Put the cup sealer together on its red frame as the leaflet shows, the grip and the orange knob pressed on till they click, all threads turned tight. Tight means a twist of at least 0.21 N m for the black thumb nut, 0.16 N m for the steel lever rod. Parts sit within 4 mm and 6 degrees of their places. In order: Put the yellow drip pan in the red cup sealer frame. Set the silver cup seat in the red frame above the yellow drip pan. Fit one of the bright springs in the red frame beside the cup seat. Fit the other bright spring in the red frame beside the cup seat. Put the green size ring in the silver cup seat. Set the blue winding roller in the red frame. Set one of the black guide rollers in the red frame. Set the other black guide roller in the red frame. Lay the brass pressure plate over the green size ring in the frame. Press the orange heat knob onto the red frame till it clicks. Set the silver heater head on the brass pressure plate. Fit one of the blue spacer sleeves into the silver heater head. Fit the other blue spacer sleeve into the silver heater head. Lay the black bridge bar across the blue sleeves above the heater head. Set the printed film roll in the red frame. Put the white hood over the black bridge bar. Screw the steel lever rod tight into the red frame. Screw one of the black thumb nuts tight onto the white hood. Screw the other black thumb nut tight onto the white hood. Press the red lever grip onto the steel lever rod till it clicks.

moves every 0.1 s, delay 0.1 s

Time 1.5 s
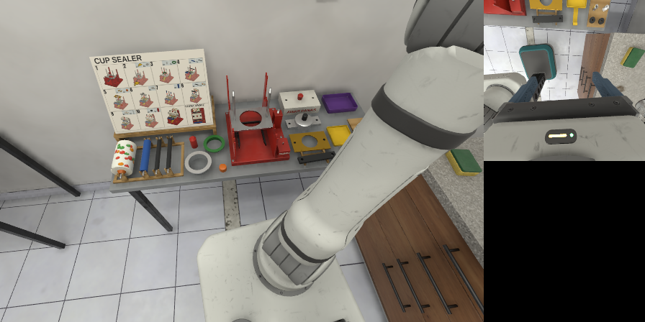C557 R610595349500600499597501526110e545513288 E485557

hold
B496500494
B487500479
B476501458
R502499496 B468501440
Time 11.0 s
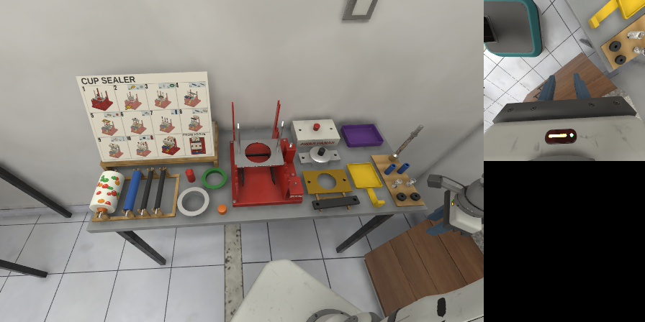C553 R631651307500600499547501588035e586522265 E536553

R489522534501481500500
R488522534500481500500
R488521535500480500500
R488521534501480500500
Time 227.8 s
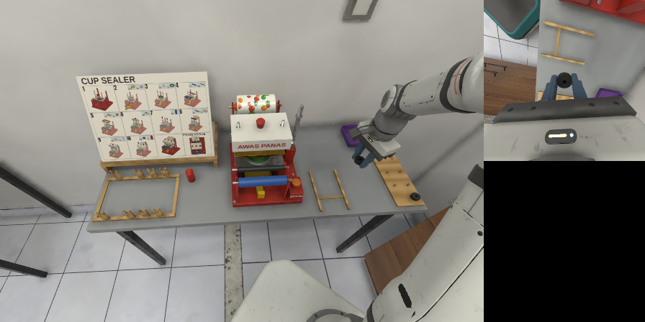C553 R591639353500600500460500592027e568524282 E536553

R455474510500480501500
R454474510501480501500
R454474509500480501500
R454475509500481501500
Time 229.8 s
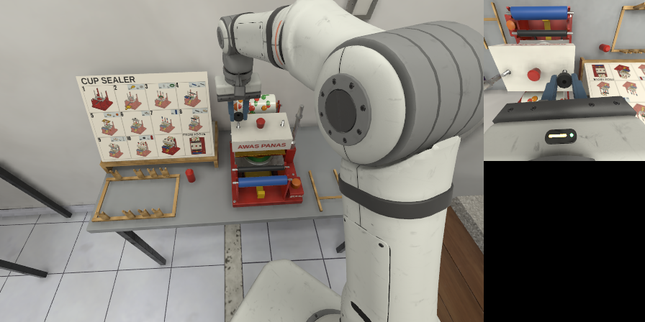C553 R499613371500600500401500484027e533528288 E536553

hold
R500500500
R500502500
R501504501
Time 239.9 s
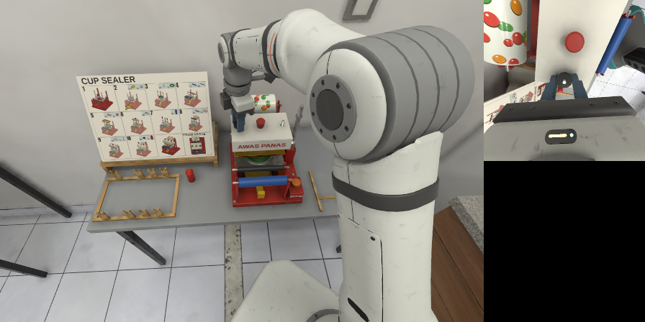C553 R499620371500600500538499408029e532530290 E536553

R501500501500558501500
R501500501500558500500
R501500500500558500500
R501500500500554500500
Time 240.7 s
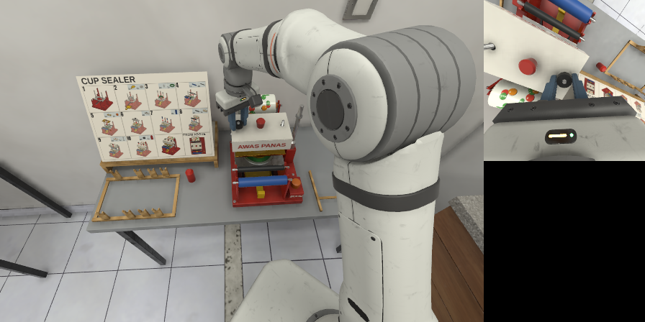C553 R499621371500600500418500442029e532530290 E536553

R500500500500499500510
R500500500500495500507
R500500500500476500500
R500500500500455500500
R500499500500444500500
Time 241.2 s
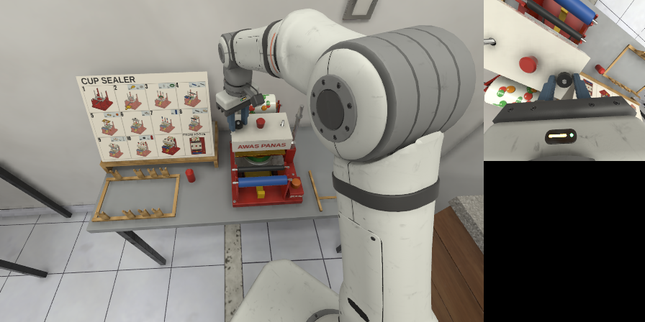C553 R499621371500600500427500432036e532530290 E536553

R500499500500442500500
R500500500501442499500
R500500500501442499500
R500500499500442500500
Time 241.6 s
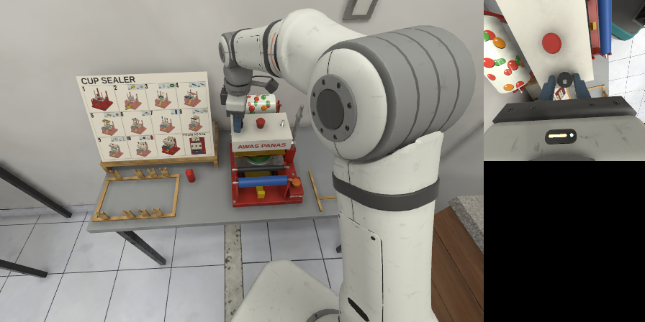C553 R499621372500600500499500400036e532530290 E536553

R500500500500442500500
R501500500500443500500
R500499500500443499500
R500499500500442499500
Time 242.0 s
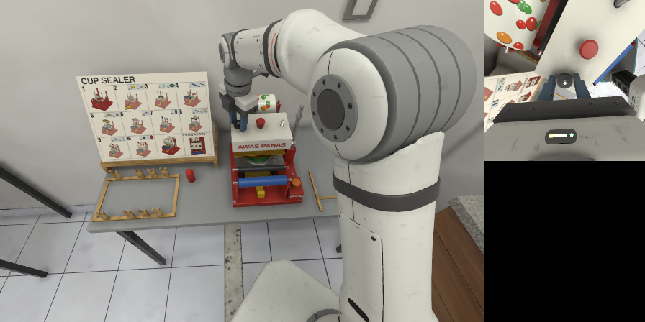C553 R499621371500600500573500432036e532530290 E536553

R500500500501442500500
R500500500500442500500
R500500499500442499500
R500500500501442499500
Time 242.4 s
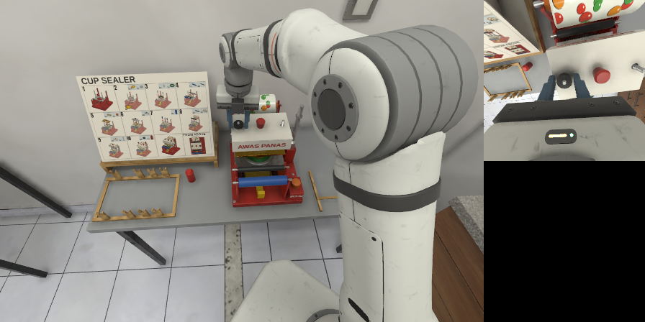C553 R499620372500600500600500508036e532530290 E536553

R500500500501442500500
R500499500500442500500
R500500500500442499500
R500500500500442499500
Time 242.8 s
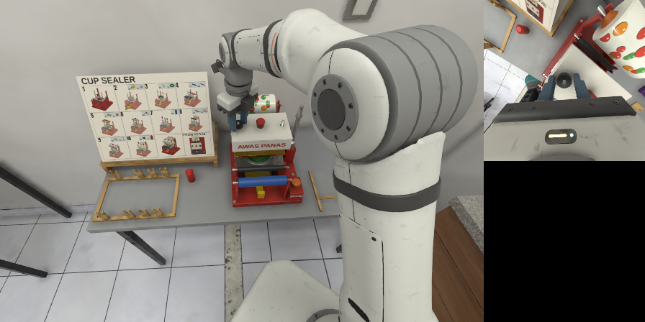C553 R499620371500600500561500579036e532530290 E536553

R500500499500442500500
R500500500500443500500
R500500500501443500500
R500500500501442500500
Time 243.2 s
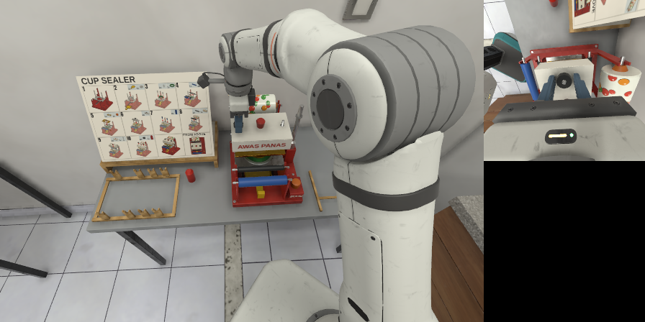C553 R499621371500600500483500599036e532530290 E536553

R500499500501442499500
R500500500501442499500
R500500500500442500500
R500500500500442500500
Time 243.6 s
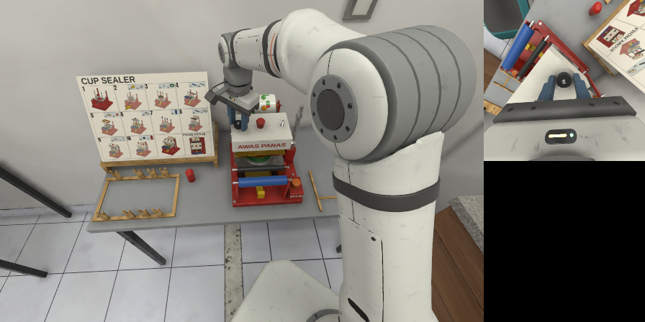C553 R499621371500600500416500554036e532530290 E536553

R500500500500446500486
R500500499500466500500
R500499500500492500500
R500499500500522500500
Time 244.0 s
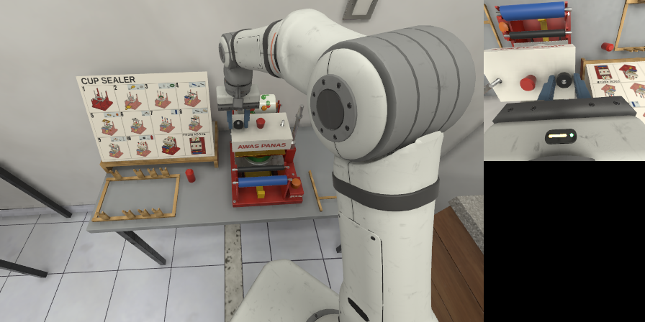C553 R499621371500600500401500486034e532530290 E536553

R500499500500545500500
R500499500500556500500
R500499500500558500500
R500499500500558500500
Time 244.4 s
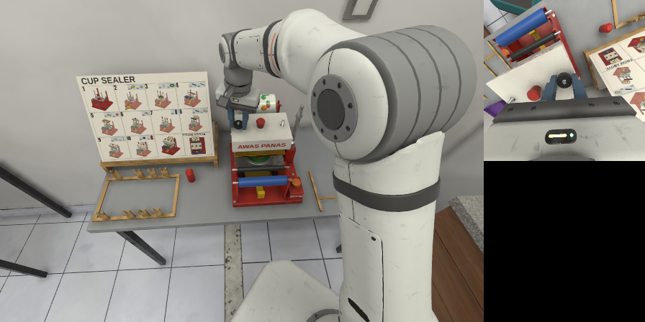C553 R499621371500600500407500537028e532530290 E536553

R500499500500558501500
R500499500500558501500
R500499500500558501500
R499499500500558501500
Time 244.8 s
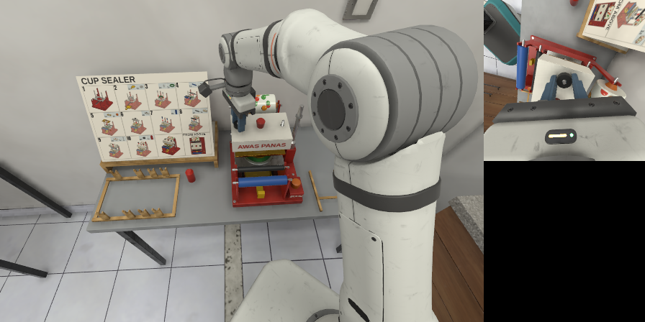C553 R499621371500600500464500593028e532530290 E536553

R499499501500558501500
R499499501499558501500
R499499501499558501500
R499499501500558501500
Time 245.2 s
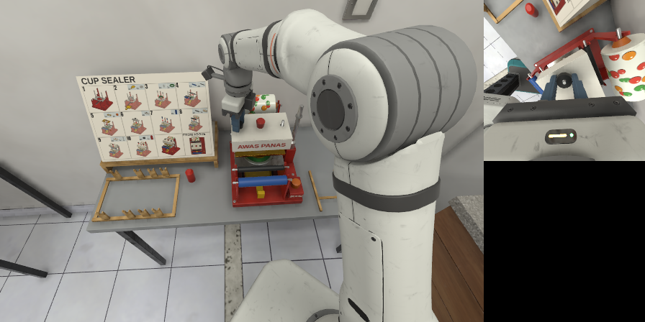C553 R499621371500600500545500589028e532530290 E536553

R500499501500558501500
R500499501500558501500
R500499501500558501500
R500499501500558501500
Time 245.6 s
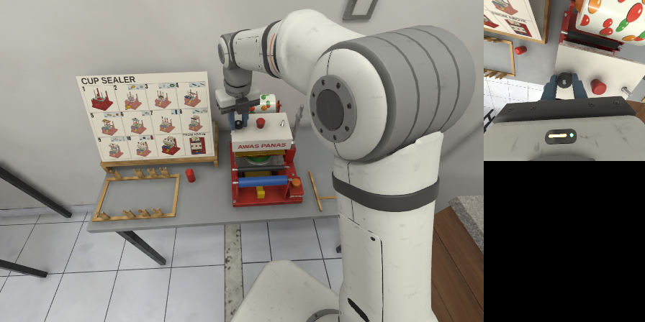C553 R499621371501600500596499527028e532530290 E536553

R500499501500558502500
R500499501500558502500
R500499501500558501500
R500500501500558501500
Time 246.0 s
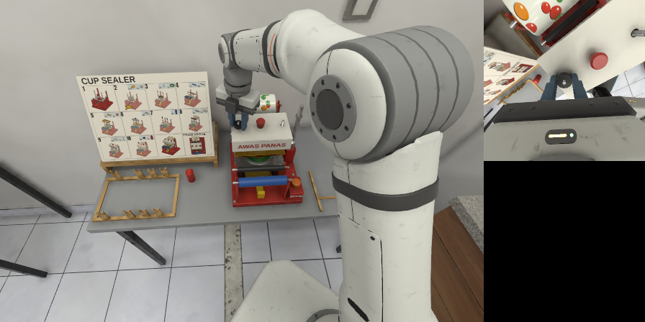C553 R499621371500600499585499447028e532530290 E536553

R500500501501557501500
R500500501500558500500
R500500501500558500500
R500500501500558500500
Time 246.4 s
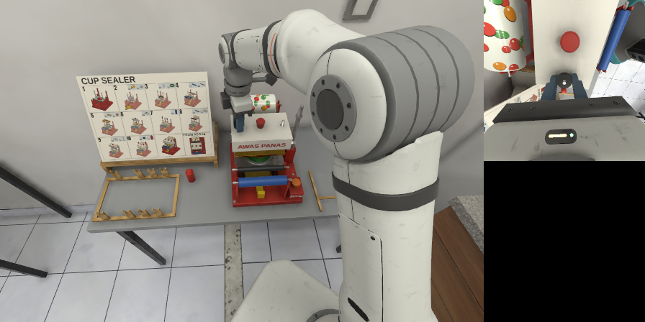C553 R499621371500600500518500402028e532530290 E536553

R500500501500558501500
R500500501500558501500
R500500500500554501500
R500500500500535500500
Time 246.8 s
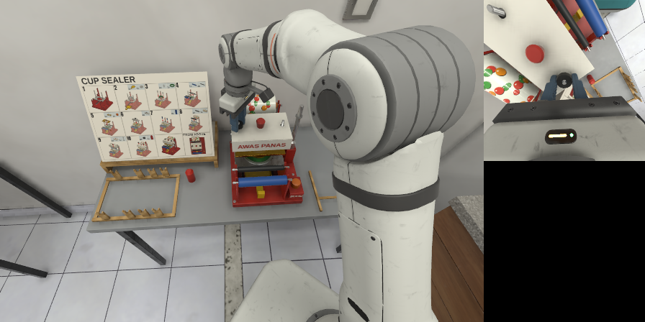C553 R499621371500600500440500420028e532530290 E536553

hold
hold
hold
R500499500500499500510
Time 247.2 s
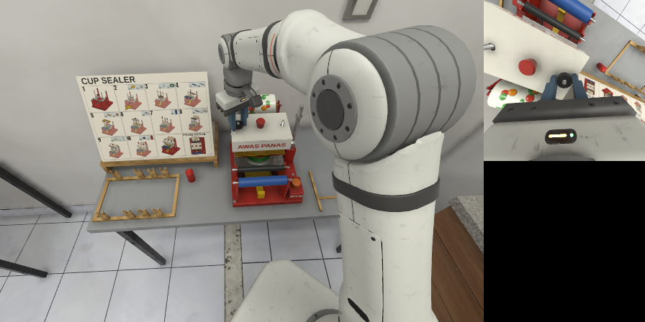C553 R499621371500600500418500442028e532530290 E536553

R500499500500495500508
R500499500500478500500
R500500500500459500500
R500500500500449500500
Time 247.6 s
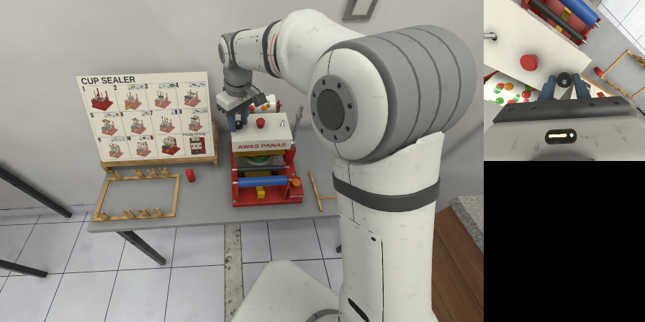C553 R499621371500600500432500427036e532530290 E536553

R500500500500447500500
R500500500500447499500
R500500500500447499500
R500500500500447500500
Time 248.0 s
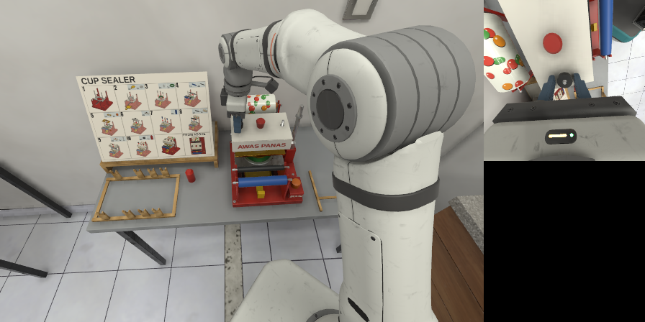C553 R499621371500600500492500400036e532530290 E536553

R500500500500447500500
R500500500501447500500
R500500500501447500500
R500499500500447500500
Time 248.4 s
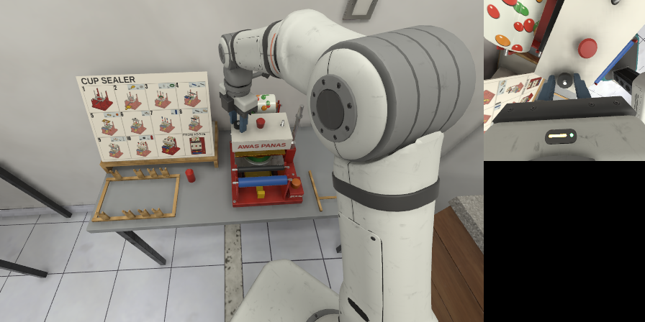C553 R499621371500600500570500429036e532530290 E536553

R500500500500447499500
R500500500500447499500
R500500499500447499500
R500499500500447500500
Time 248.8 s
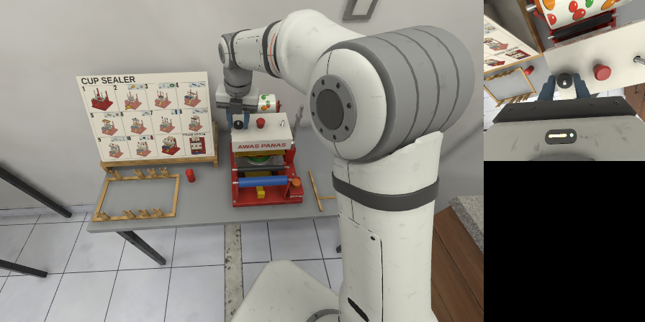C553 R499621371500600500600500497036e532530290 E536553

R500500500500447500500
R500500500501447500500
R500500500501447500500
R500499500501447499500
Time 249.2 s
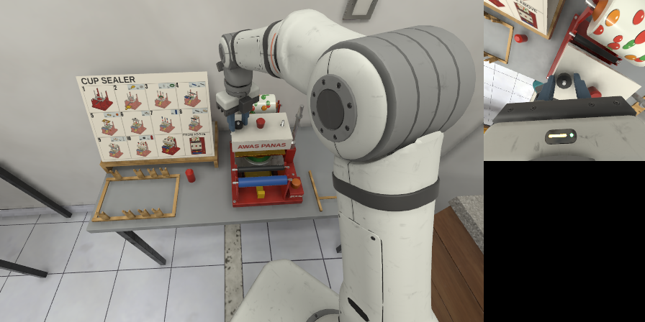C553 R499621371500600500581500559036e532530290 E536553

R500500500500447499500
R500500500500447499500
R500500500500451500481
R500500500500469500500
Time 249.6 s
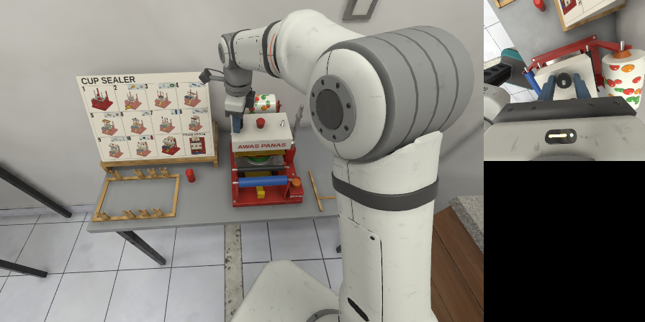C553 R499621372500600500508500600036e532530290 E536553

R500500499500492500500
R500500500501518500500
R500500501500537500500
R500500501500547500500
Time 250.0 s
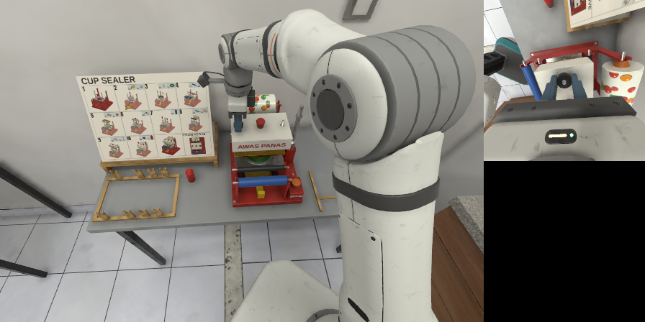C553 R499621371500600500508500600027e532530290 E536553

R500500501500549500500
R500500501500548501500
R500500500500548501500
R500500500500548501500
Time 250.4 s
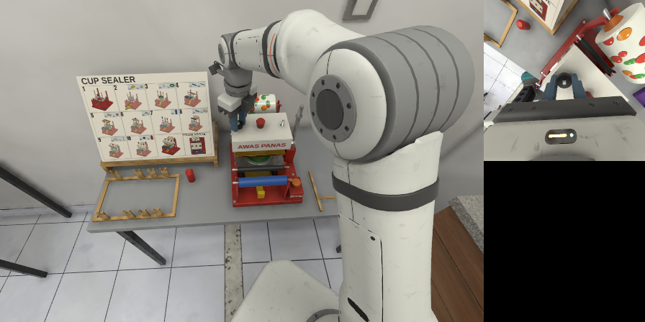C553 R499621371500600500569500572027e532530290 E536553

R500500500500548501500
R500500500500548501500
R500500500500546501500
R500500500499534501500
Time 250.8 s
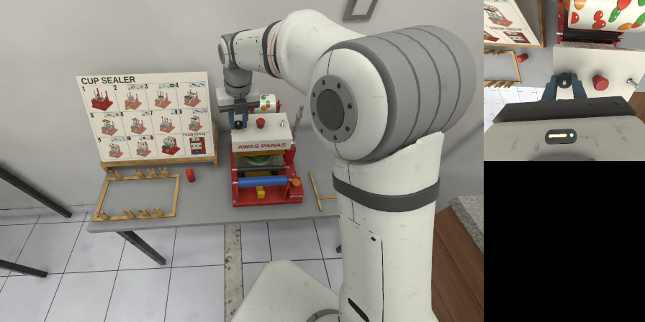C553 R499621371500600500598500521027e532530290 E536553

R500500500499519501500
R500500500500509500500
hold
hold
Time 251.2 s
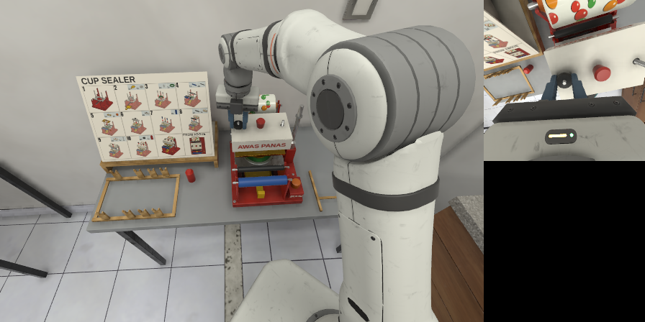C553 R499621371500600500600500490027e532530290 E536553

R500500500500502500513
hold
hold
hold
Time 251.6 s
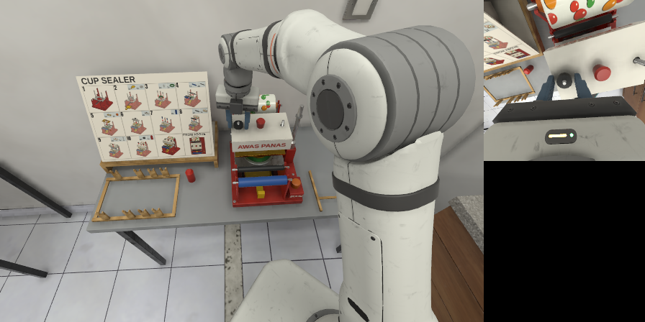C553 R499621371500600500599500489040e532530290 E536553

hold
hold
R500491500
R501483500
R506477499500499501500
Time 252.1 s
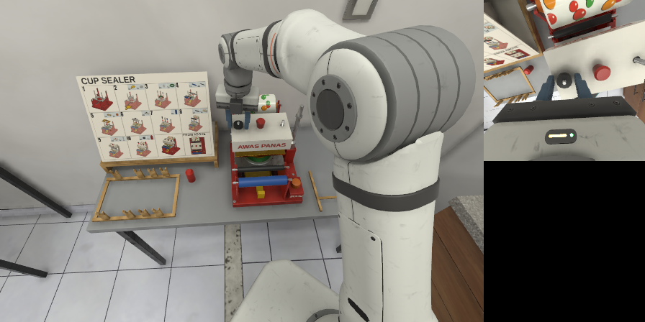C553 R499620371500600500599500488040e532530290 E536553

R513477497500497501506
R526482495500495501500
R539490493501493501500
R550498491501492501500
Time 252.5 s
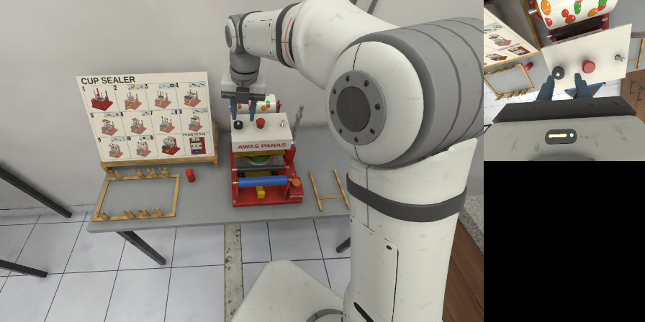C553 R505611370499600500600501492042e536527286 E536553

R555502490500491501500
R556505490500490500500
R556507491500490500500
R556510490500490500500
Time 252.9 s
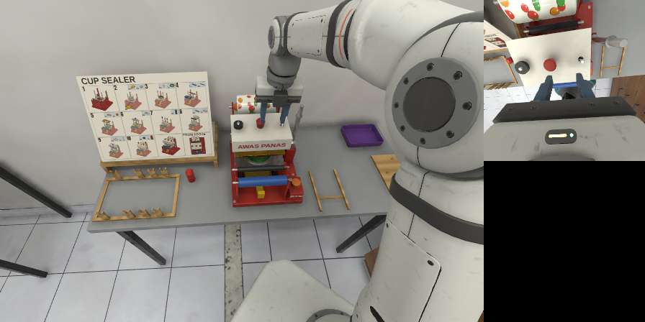C553 R526611367497600501600503505046e545522280 E536553

R555513491500490499500
R555517491500491499500
R554520491500491499500
R553522490500491498500
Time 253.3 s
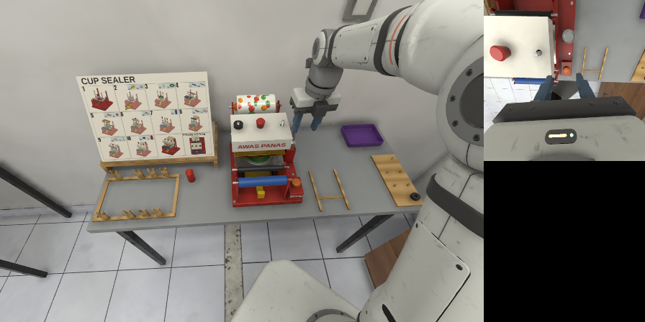C553 R547616364497600500598503518046e553521278 E536553

R552523490500490498500
R551524490500490498500
R552524491500491499500
R552524490500491499500
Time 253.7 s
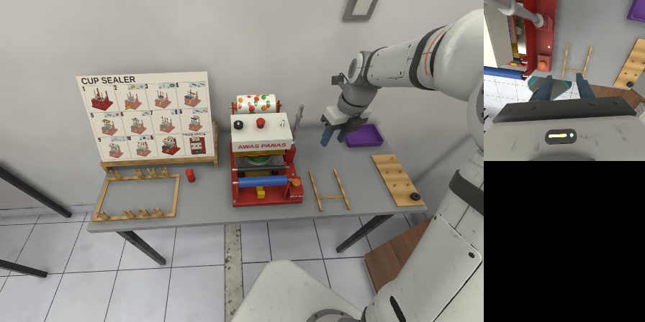C553 R571626359498600500594502533046e560522279 E536553

R551525490500491499500
R551525490500491498500
R551525490500491498500
R551525490500491499500
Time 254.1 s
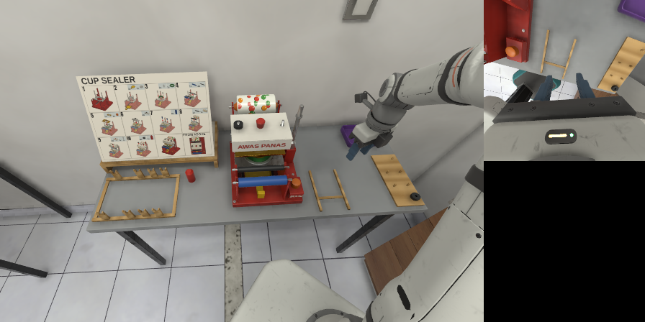C553 R593637355499600500589501545046e569525283 E536553

R551525490500491499500
R551525490500491499500
R551524490500491499500
R552524490501491499500
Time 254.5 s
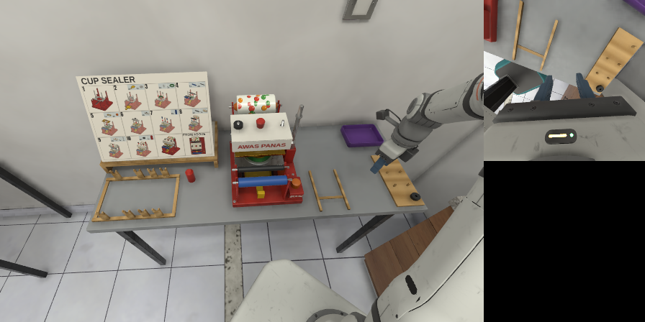C553 R614647351499600499583501556046e580530287 E536553

R551525490501491499500
R551525490500492499500
R551525490500492499500
R550524490500492499500
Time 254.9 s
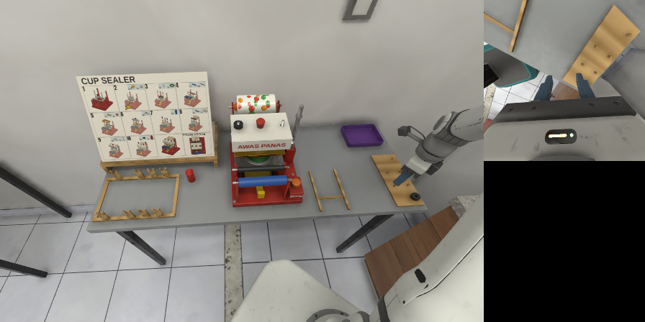C553 R635658347499600500575500566046e594538291 E536553

R546523490500492499500
R536517493500494499500
R524511495500496500500
R511505498
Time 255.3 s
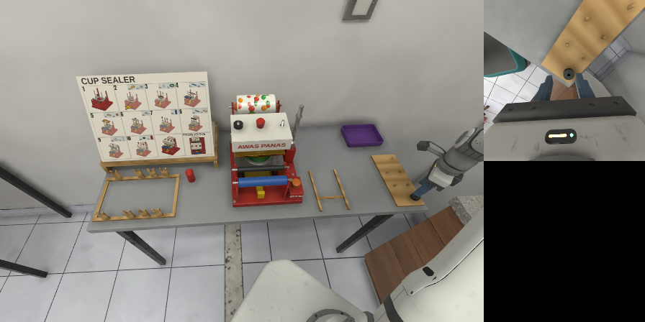C553 R654667343500600500567500574046e606547292 E536553

hold
R500500500500500499500
hold
hold
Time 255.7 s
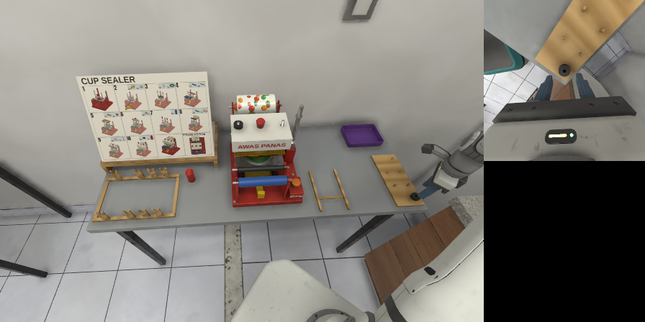C553 R657669343500600500566500575046e608549292 E536553

R499508500
R499516500
R500525500
R501527501
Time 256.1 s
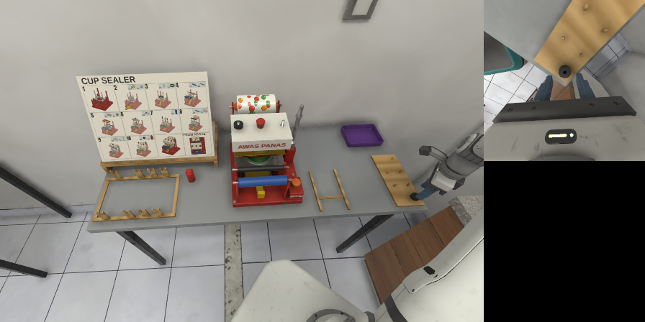C553 R657672343500600500566500575046e609551293 E536553

R500521500
R500512500
hold
R500501500
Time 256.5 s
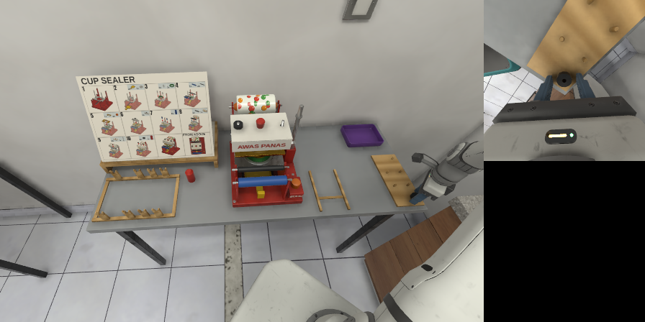C553 R657681343500600500566500575046e611556296 E536553

R500500500500500500472
hold
hold
hold
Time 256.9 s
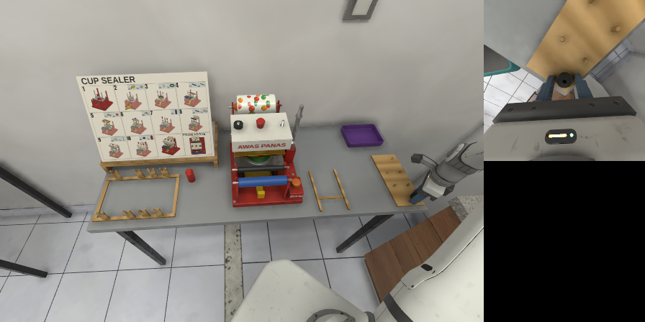C553 R657681343500600500566500575036e611556296 E536553

hold
hold
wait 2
R499491500
R497482501500498500500
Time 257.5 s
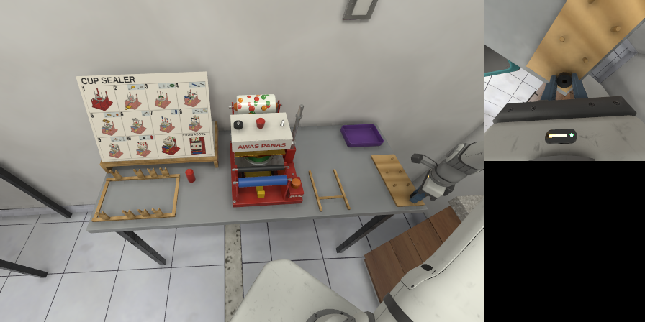C553 R657681343500600500566500575028e611556296 E536553

R490472502500494500500
R482469504500489500500
R474470507500484500500
R467475508500481500500
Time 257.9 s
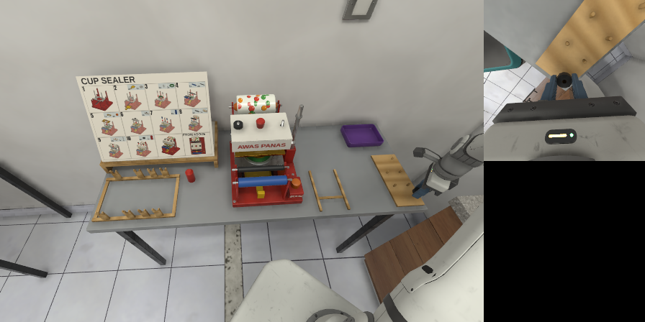C553 R653671344500600500559500580028e606549293 E536553

R464478509500480500500
R462477510500480500500
R461476510500480500500
R460476510500480500500
